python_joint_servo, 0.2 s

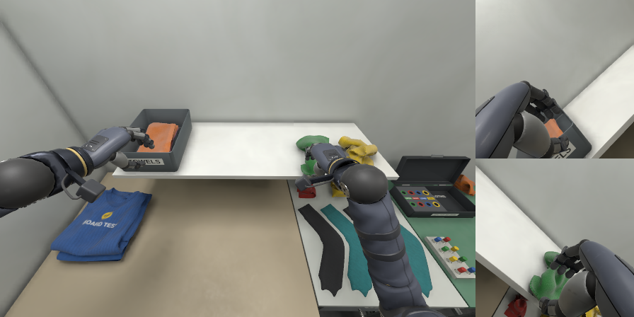R joints 18 23 -10 134 8 -87 16, 527 -229 456, 42 -10 -90, 91 9 41, 45, tips 15 17 124, 21 77 126, 4 77 125, -12 77 121, -28 80 109. L joints 68 88 -66 140 35 -36 60, 487 239 543, 53 -20 -82, -77 29 -57, 35, tips 15 -22 125, 21 -71 125, 4 -72 125, -12 -72 122, -27 -74 109. Torso joints 939. Base. Head 0 43. Camera 133 0 856, 73 0 -68, 0 -100 0
right.servo_j([0.319, 0.405, -0.179, 2.347, 0.133, -1.526, 0.278])
right.gripper.move(0.045)
right.move_thumb(0.015, 0.017, 0.124)
right.move_index(0.021, 0.077, 0.126)
right.move_middle(0.004, 0.077, 0.125)
right.move_ring(-0.012, 0.077, 0.121)
right.move_little(-0.028, 0.080, 0.109)
left.servo_j([1.182, 1.536, -1.154, 2.441, 0.619, -0.634, 1.045])
left.gripper.move(0.035)
left.move_thumb(0.015, -0.022, 0.125)
left.move_index(0.021, -0.071, 0.125)
left.move_middle(0.004, -0.072, 0.125)
left.move_ring(-0.012, -0.072, 0.122)
left.move_little(-0.027, -0.074, 0.109)
torso.move(0.939)
base.move(0.000, 0.000, 0.000)
head.move(-0.001, 0.749)

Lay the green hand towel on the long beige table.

right.servo_j([0.136, 0.401, -0.147, 2.429, 0.014, -1.331, 0.337])
right.gripper.move(0.046)
right.move_thumb(0.015, 0.016, 0.125)
right.move_index(0.021, 0.078, 0.125)
left.servo_j([1.182, 1.536, -1.154, 2.442, 0.617, -0.636, 1.047])
left.gripper.move(0.034)
left.move_index(0.021, -0.072, 0.125)
left.move_middle(0.004, -0.072, 0.126)
left.move_ring(-0.013, -0.071, 0.121)
head.move(0.001, 0.750)
